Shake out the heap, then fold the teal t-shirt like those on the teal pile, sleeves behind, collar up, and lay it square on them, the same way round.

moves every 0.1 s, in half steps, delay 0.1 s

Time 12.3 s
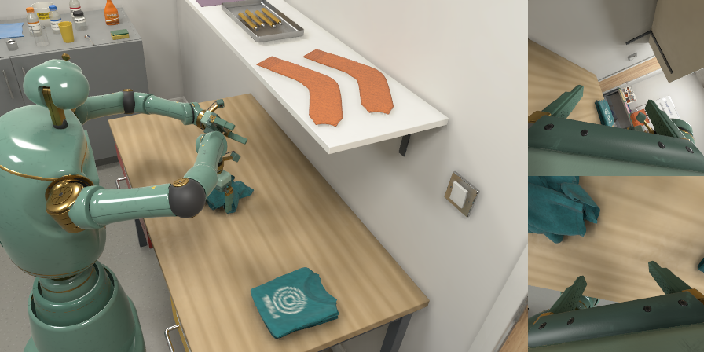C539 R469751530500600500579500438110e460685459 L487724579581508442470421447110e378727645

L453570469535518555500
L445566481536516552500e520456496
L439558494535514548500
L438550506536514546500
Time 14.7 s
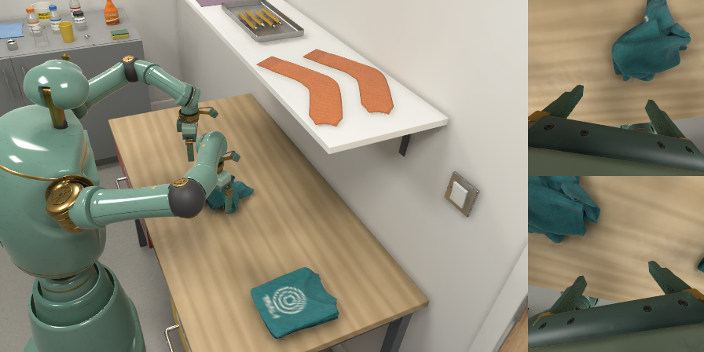C539 R469751530500600500579500438110e460685459 L444749595500600500507500400110e387693641

R504506526500538500500 L476486531494522490500
R505508528500544500495 L472484533492526486500
R506510530500548500500 L469482536490528485500
R507510534500552500494 L466482540490530485500
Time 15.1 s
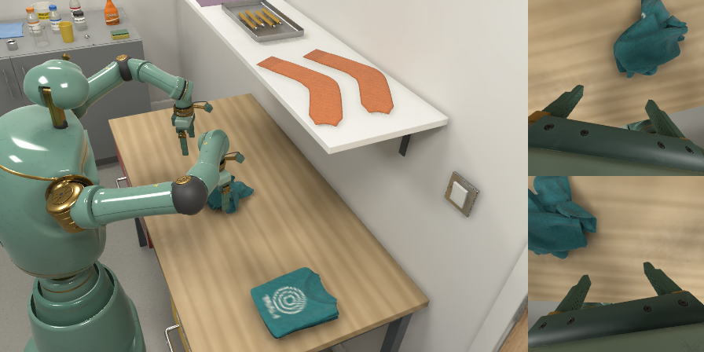C539 R470752535500600500560500420094e461687463 L440746601507600495492496400110e378695648

R509510537500556500500 L464480543490534485500
R510512539500560500495 L460480544490536485500
R510512539501562497500 L461478546489536483500
R508512540501564497494 L459478547489536483500
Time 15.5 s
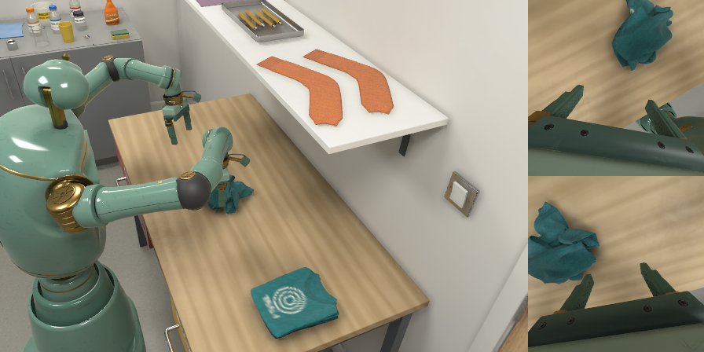C539 R472755543499600500524500403083e462690471 L432742610516597484467490406110e363700656

R508512542502564499500 L459476547489536483500
R508512542500564500495 L458476545488538481500
R510512539500562500500 L458478545488536481500
R510512539502560499494 L458478545489536483500
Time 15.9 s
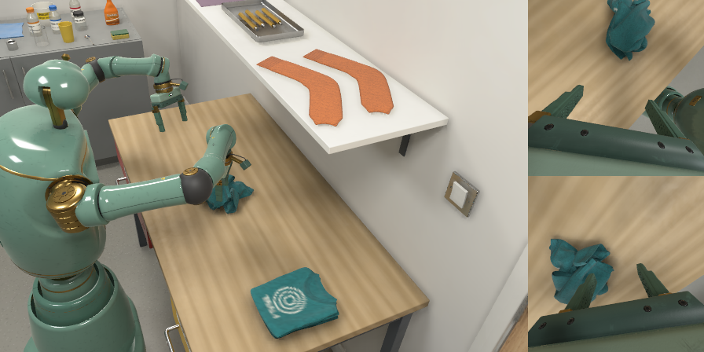C539 R474758551500600500478500402072e462693480 L424738620522593470442488419110e346704660

R509510537502558499500 L461478542491534484500
R508510536499554498495 L464478538491532484500
R507510534499550498500 L465480536490530487500
R506508530501546497494 L467482535491528489500
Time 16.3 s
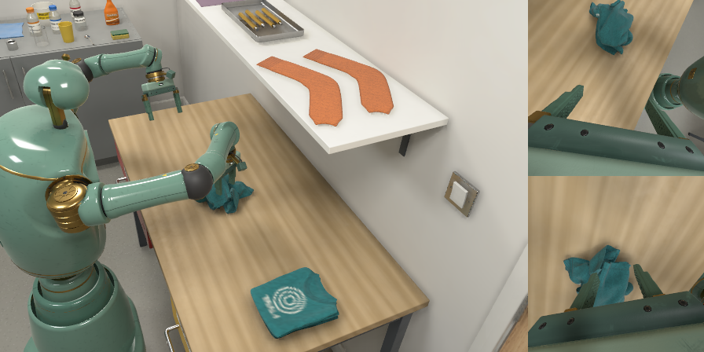C539 R476760559499600500440499420061e461696489 L416733629524587458423491437110e333706660

R506508526502540499500 L473486528494524490500
R504506520502534499500 L477488522494518490500
R503502512500520500500 L486492514496512495500
L493496505499504498500
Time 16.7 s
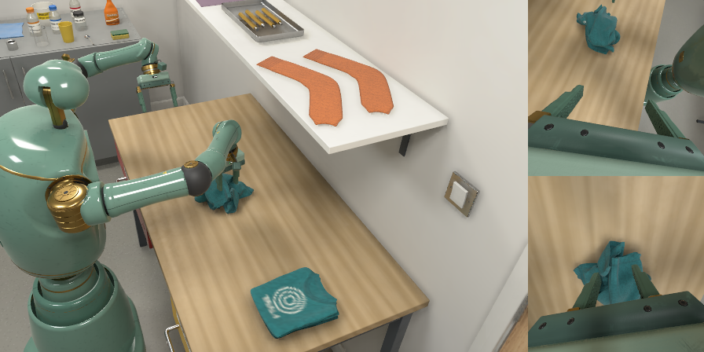C539 R478762565500600500419500442055e460699494 L410730635523582448413494452110e328706660

R500500500
hold
hold
hold
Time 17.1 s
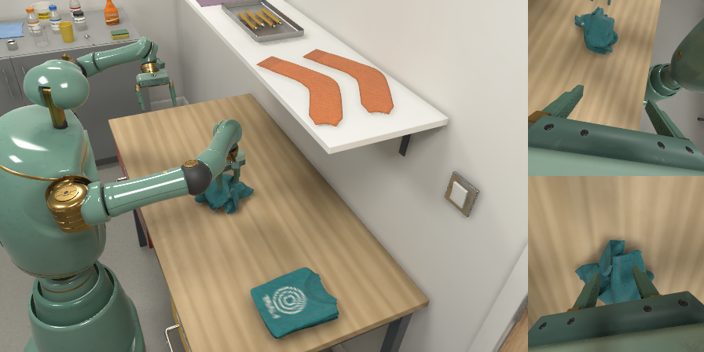C539 R478762565500600500417500444055e459699495 L409730636523582448412495453110e328706659

R499524498500500500496
R499548498500500500493
R499556498
R499548498502500499496
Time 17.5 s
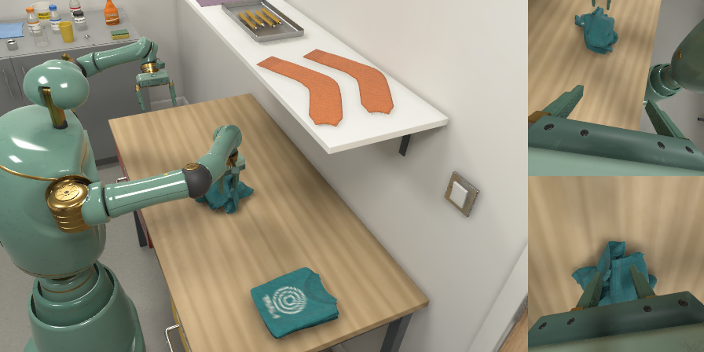C539 R478769565500600500417500444048e460702496 L409730636523582448412495453110e328706660

R499540498
R499532498
R500518500
hold
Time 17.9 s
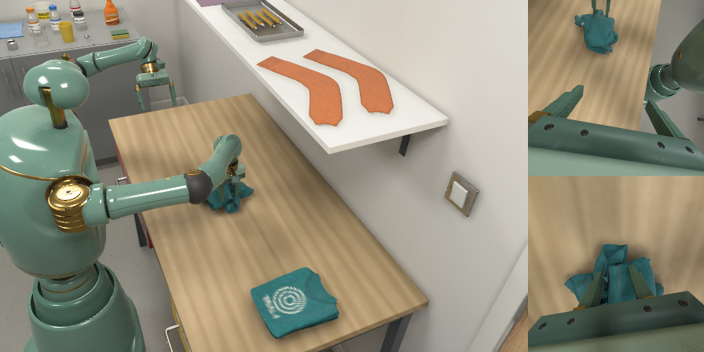C539 R478777565500600500417500444044e460707496 L409730636523582448412495453110e328706660

hold
R499498498500500500490
hold
R500498500500500500497
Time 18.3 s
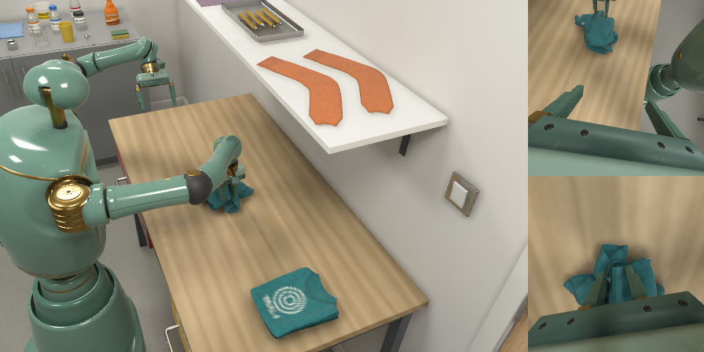C539 R478777565500600500417500444034e460708496 L409730636523582448412495453110e328706659

hold
hold
R499500498500500500490
hold
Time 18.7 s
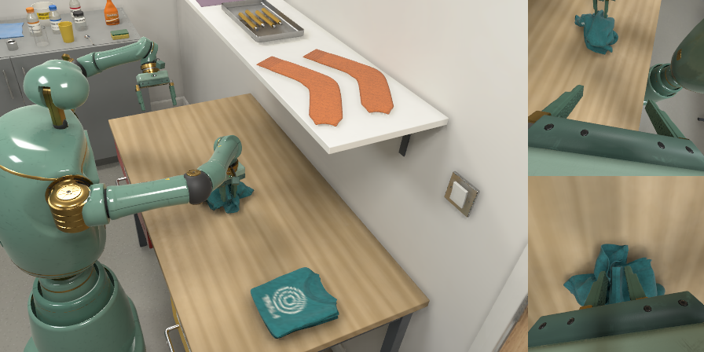C539 R478777565500600500417500444021e460708496 L409730636523582448412495453110e328706660

hold
hold
R500498500500500500490
hold
hold
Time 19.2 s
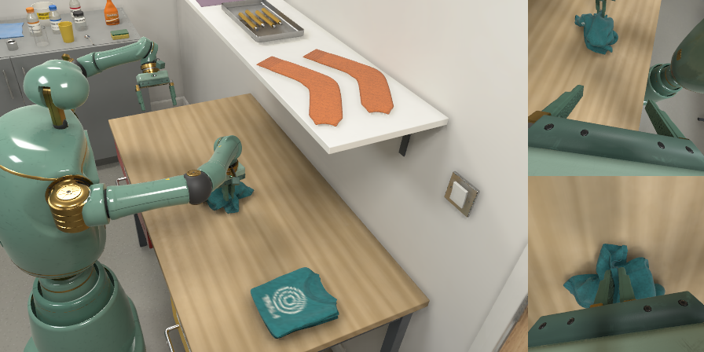C539 R478777565500600500417500444011e460708496 L409730636523582448412495453110e328706659

R497498499500500500494
R497498499500500500494
hold
hold
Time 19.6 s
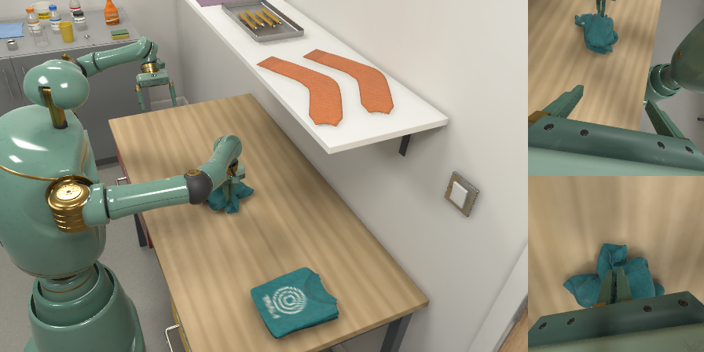C539 R478777565500600500417500444005e460708496 L409730636523582448412495453110e328706660

hold
R500500500500500500490
hold
hold
R499498498
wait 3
R497482497
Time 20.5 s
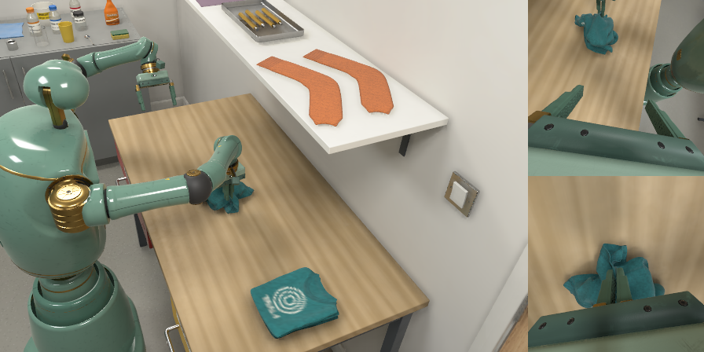C539 R478777565500600500417500444005e460708496 L409730636523582448412495453110e328706659

R494464496
R493448494
R491442495
R491434493
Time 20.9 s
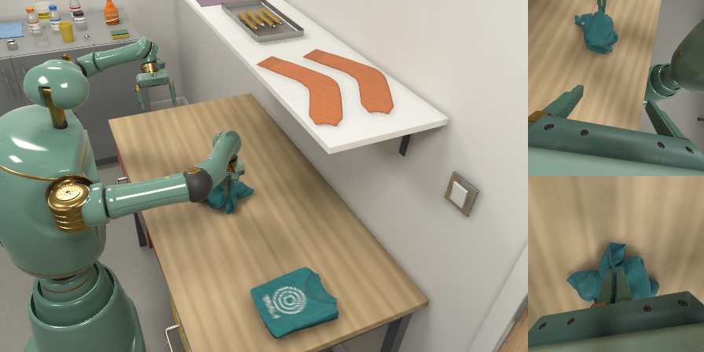C539 R477771565500600501417500444005e460704494 L409730636523582448412495453110e328706660

R491426493
R488414492
R486414493
R491444495
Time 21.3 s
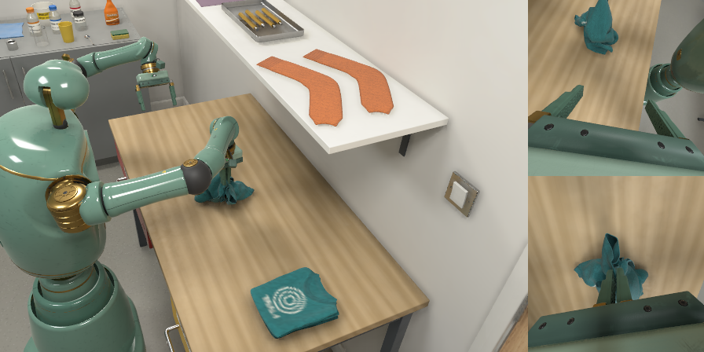C539 R475756563500600501417500444005e460695492 L409730636523582448412495453110e328706660

R497478497
hold
hold
hold
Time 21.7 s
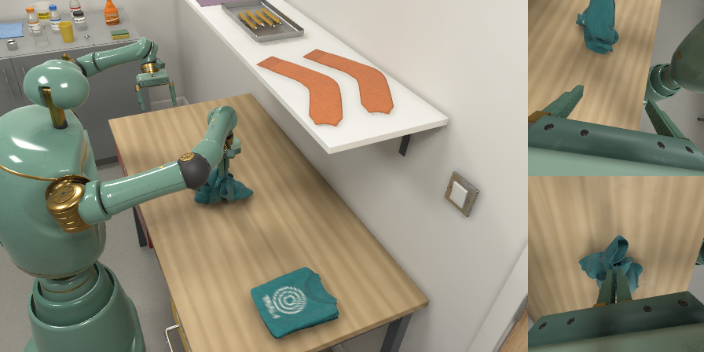C539 R474748563500600500417500444005e459690491 L409730636523582448412495453110e328706660

hold
hold
hold
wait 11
R485464491502500495500e501484487
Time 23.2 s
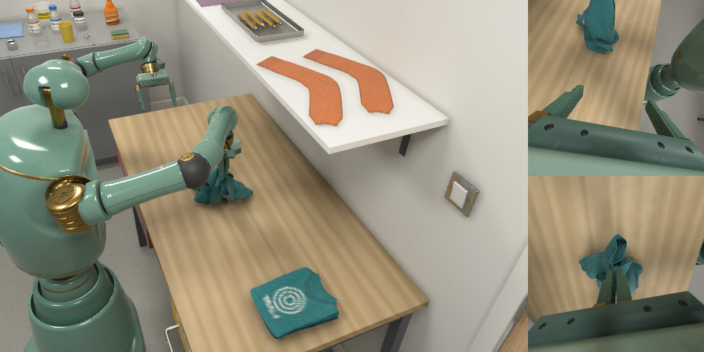C539 R474749563500600500417500444005e459690491 L409730636523582448412495453110e328706659

R474428483504500490500
R468408479504500488500
R466410479504502490500
R466412481504502490500
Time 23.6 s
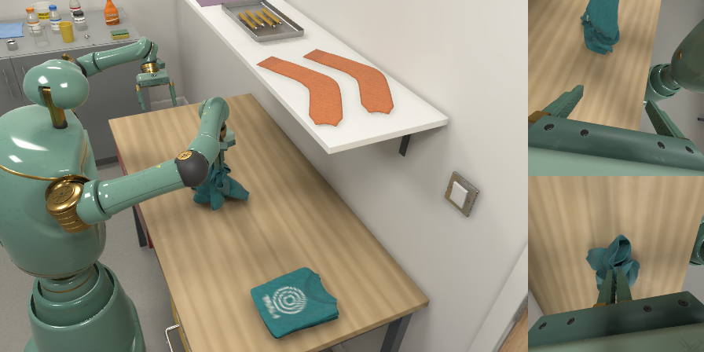C539 R470737560506600503417506444005e459684486 L409730636523582448412495453110e328706659

R468412481504500490500
R468410481504500490500
R468410479504500490500
R466412481504500490500
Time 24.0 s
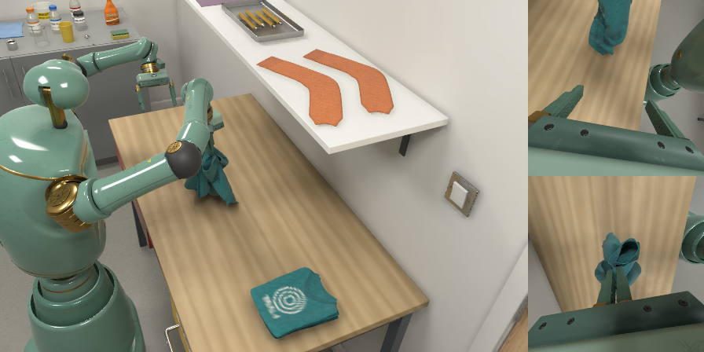C539 R464719556514599506418515445005e455672480 L409730636523582448412495453110e328706659

R466412481504500490500
R468410481504500490500
R470408480504500488500
R483400485506500483500
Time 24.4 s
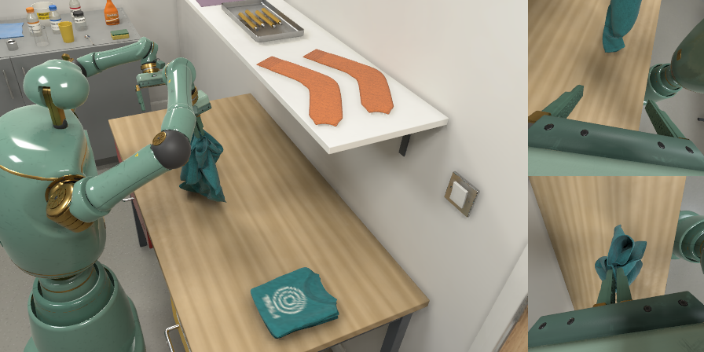C539 R457700552521597510419523446005e450662476 L409730636523582448412495453110e328706659

R496392491510500477500
R505390491511502474500
R506394493511500474500
R506400493512500476500
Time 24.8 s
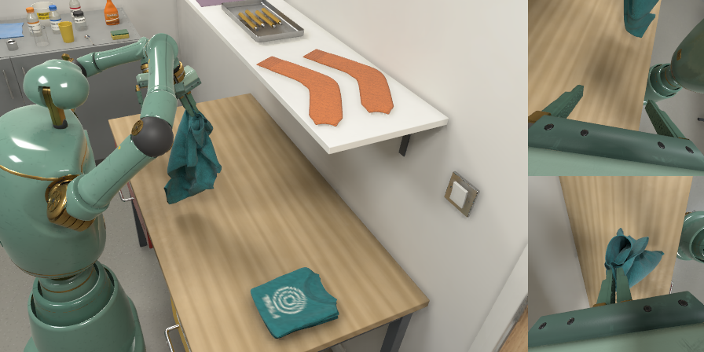C539 R455679550535592515423537448005e440650472 L409730636523582448412495453110e328706659

R504404494512500476500
R504410494511500478500
R504416494509500479500
R504422494508500482500e477484501
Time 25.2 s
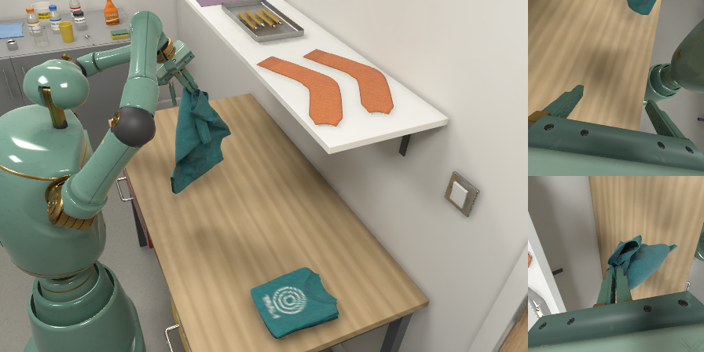C539 R456659549549584521431553451005e431643471 L409730636523582448412495453110e328706659

R504426494508500482500e484490504
R502434495508500484500e485492506
R502438495507500484500e485492506
R502444495505500487500e488492507
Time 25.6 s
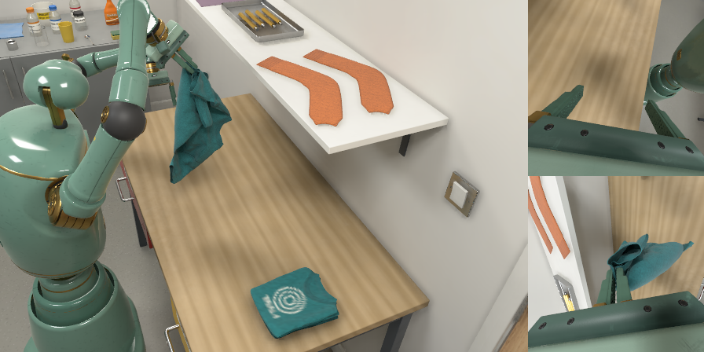C539 R457644547559576526438563454005e427640471 L409730636523582448412495453110e328706660

R500452496506500489500e489492505
R499472498
hold
R500498500501500497500
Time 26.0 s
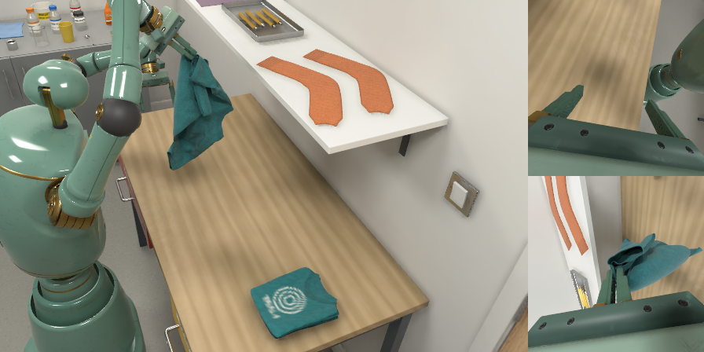C539 R457634547564571528443569456005e424639473 L409730636523582448412495453110e328706659

hold
hold
hold
hold
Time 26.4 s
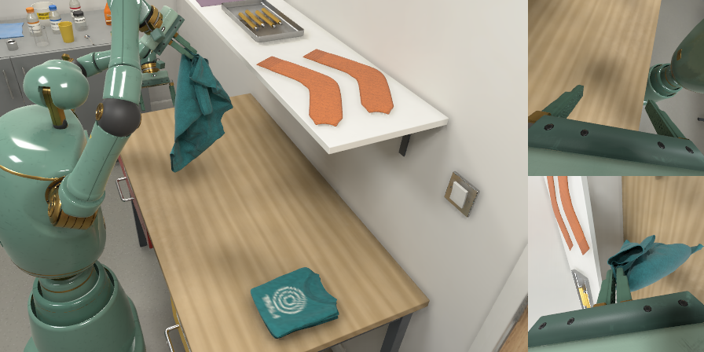C539 R457634547565570528443570456005e425639473 L409730636523582448412495453110e328706659

hold
hold
hold
hold
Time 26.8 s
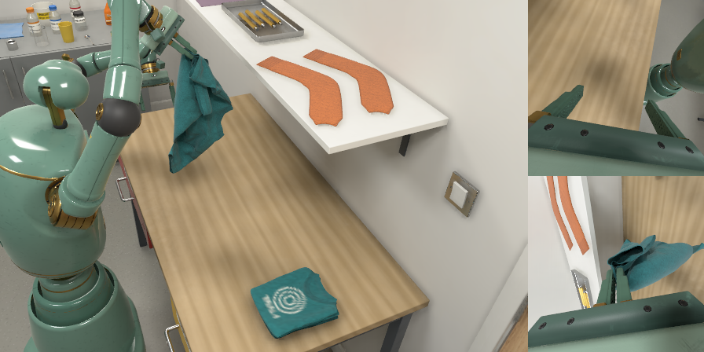C539 R457634547565571528443570456005e425639472 L409730636523582448412495453110e328706659

hold
hold
hold
hold
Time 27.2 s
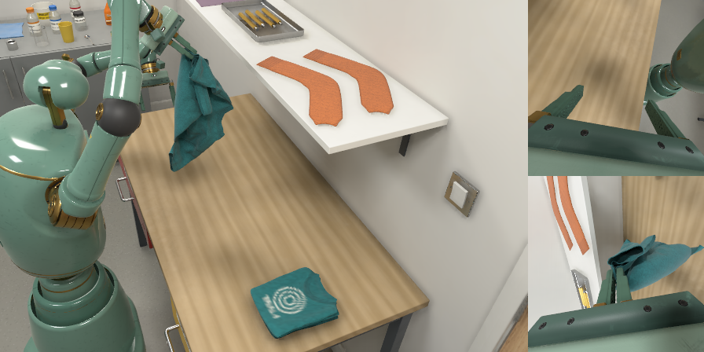C539 R457634547565571528443570456005e425639473 L409730636523582448412495453110e328706659

hold
hold
R502576506
R505654513
R509692516
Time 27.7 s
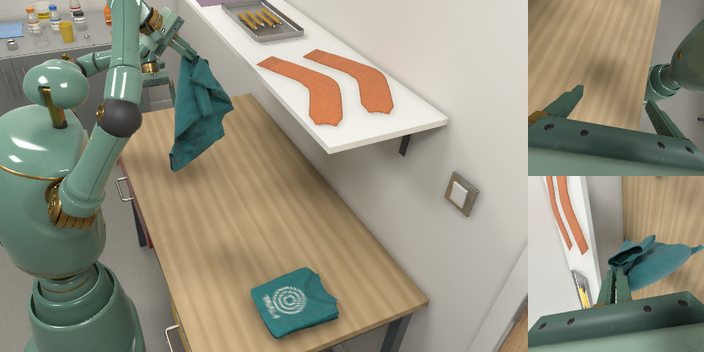C539 R457639547565570528444570456005e428640471 L409730636523582448412495453110e328706660

R503650512e571562493
R496572506
R493472499
R491374495
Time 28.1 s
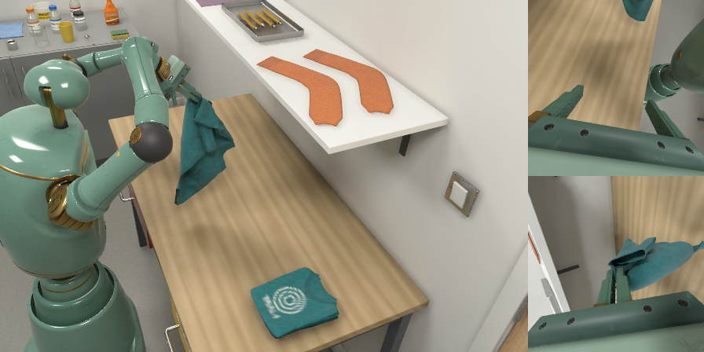C539 R458669550565570528443570456005e442652468 L410730636523582448412495453110e328706659

R486318493
R488410496
R501570502
R519672503e586574478
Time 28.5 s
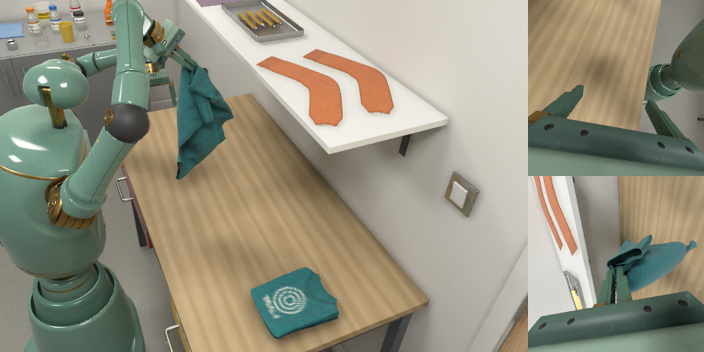C539 R456644549564571528443569456005e430642471 L409730636523582448412495453110e328706659

R515632500
R500544500
R487428499 L494496500
R485344495
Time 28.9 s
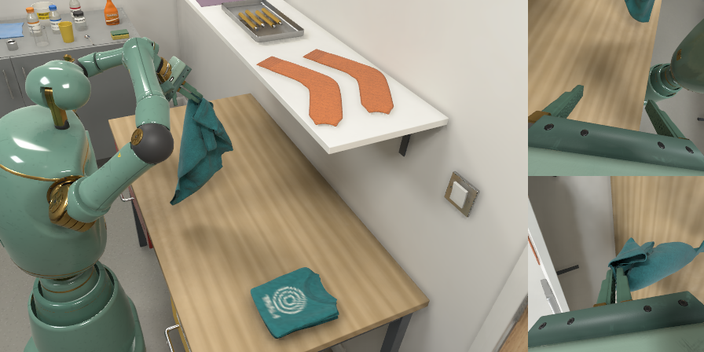C539 R459669550565570528443570457005e441652467 L410730636523582448412495453110e328706660

R487336495
R497474497
R510622503e565552480
R519668503e585572481
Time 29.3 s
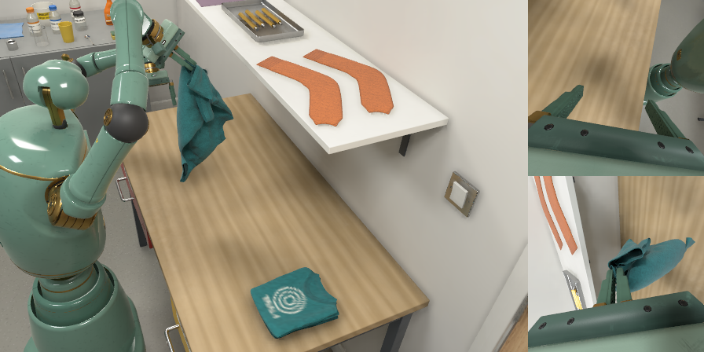C539 R456646549565571528443570456005e431642470 L409730636523582448412495453110e328706660

R509600501
R493498499
R486392497
R485322495
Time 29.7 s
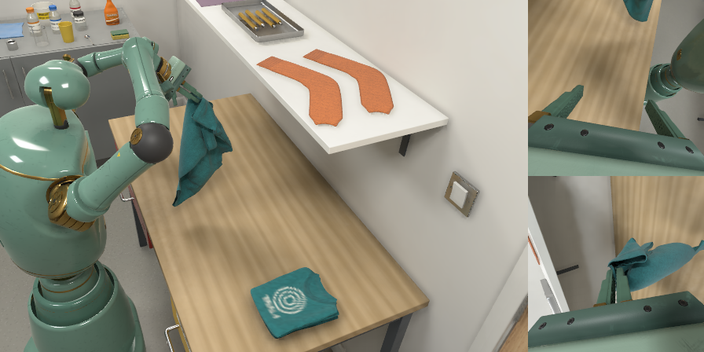C539 R458667550565570528443570456005e441651467 L410730636523582448412495453110e328706660

R488386498
R495546509
R509674516e584570489
R510676513e583574497
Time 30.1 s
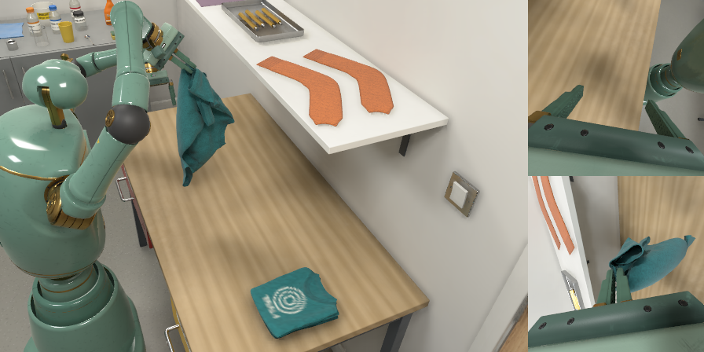C539 R456650550565570528443570456005e433644470 L409730636523582448412495453110e328706660

R500596506
R492524501
hold
hold
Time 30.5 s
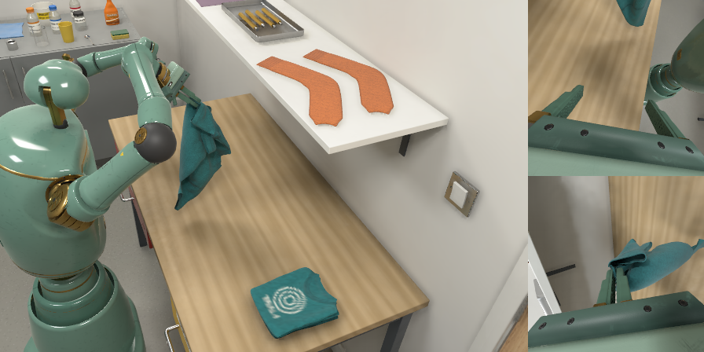C539 R457674552565570528444570456005e443654469 L409730636523582448412495453110e328706659

hold
hold
hold
hold
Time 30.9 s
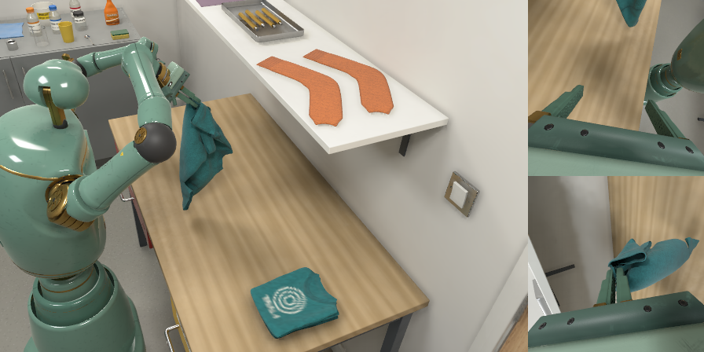C539 R457674552565571528443570456005e443654470 L409730636523582448412495453110e328706659

hold
hold
hold
hold
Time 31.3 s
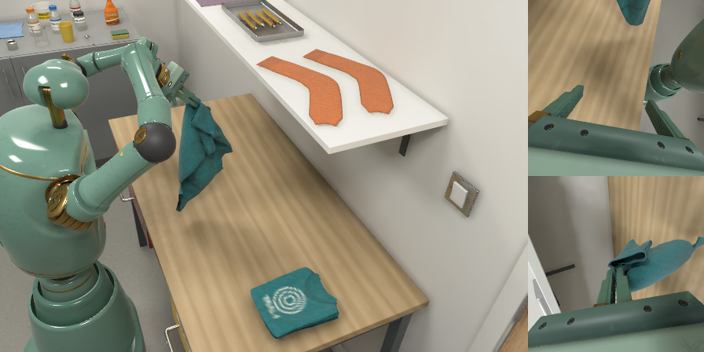C539 R457674552565571528443570456005e443654470 L409730636523582448412495453110e328706659

hold
hold
hold
hold
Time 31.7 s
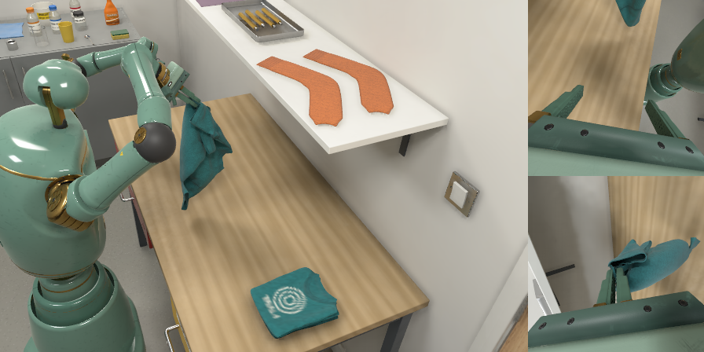C539 R457674552565571528443570456005e443654470 L409730636523582448412495453110e328706659

hold
hold
hold
hold
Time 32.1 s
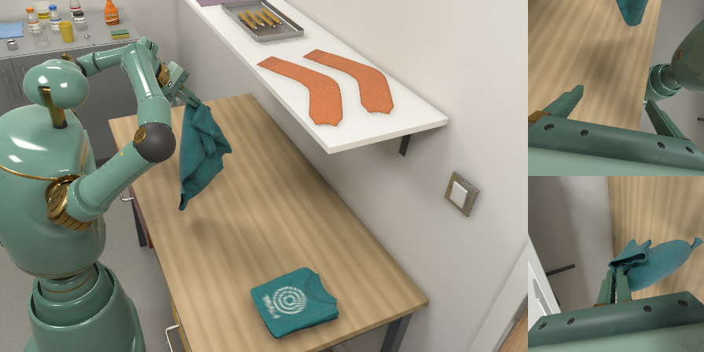C539 R457674552565571528443570456005e443654470 L409730636523582448412495453110e328706659

hold
hold
hold
hold
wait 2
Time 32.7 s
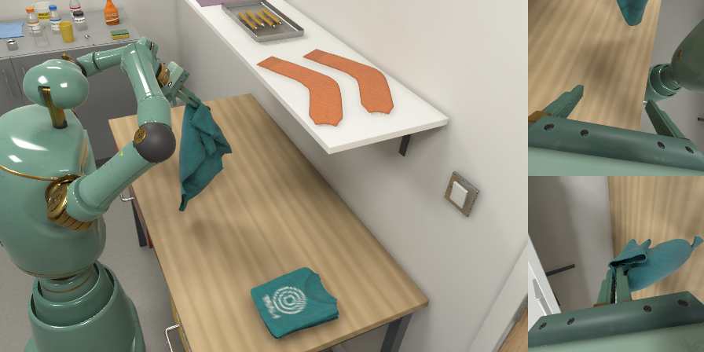C539 R457674552565571528443570456005e443654470 L409730636523582448412495453110e328706659

hold
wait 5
L506494489494502496497
L514488477486502493493
L521486468480502489500
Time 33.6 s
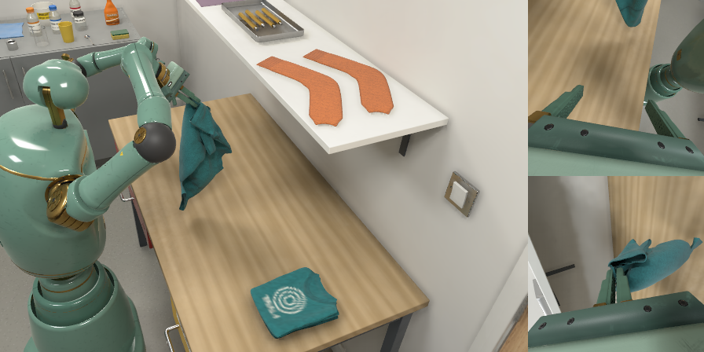C539 R457674552565571528443570456005e443654470 L410729635524581446411495454110e328706659

L525482462477502486497
L528480456474502485500
L531478453474504483497e513524501
L531478453471504482500e522548500
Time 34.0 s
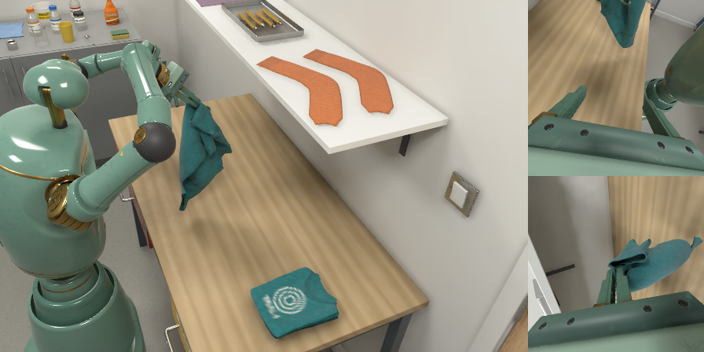C539 R457674552565571528443570456005e443654470 L415726628529569434410496456100e329707660

L529478456471502482496e521556498
R500498500 L526478459472502483500e520550496
L525478460474502485497e517544495
L521482466479502487500e517536495
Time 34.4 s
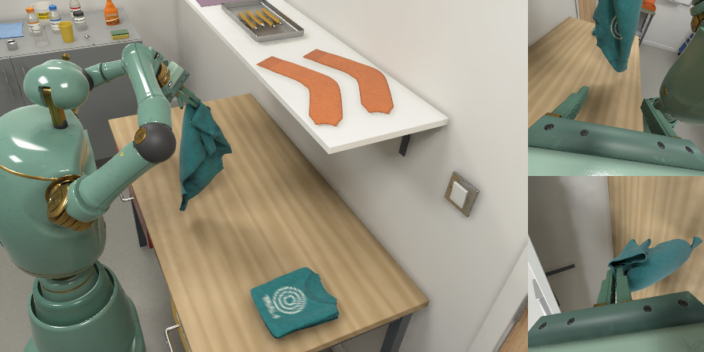C539 R457674552565571528443570456005e443654470 L421722618535551421409498459093e333717659

L517486474483502490500e513532495
L509490485489502494500
hold
hold
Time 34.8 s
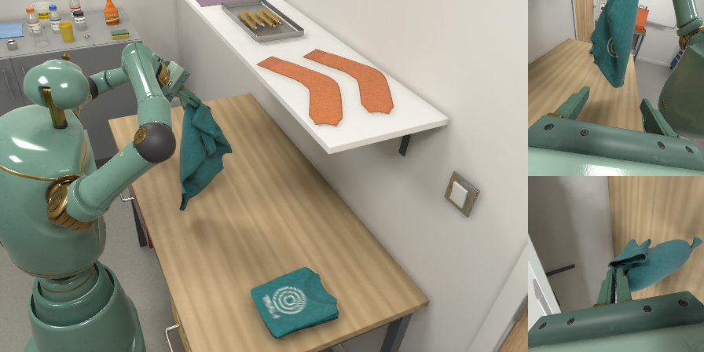C539 R457674552565571528443570456005e443654470 L425719613537538415408500460090e337723658

hold
hold
R499492498502492499500
R499484498502486499500
R498478496500480500500
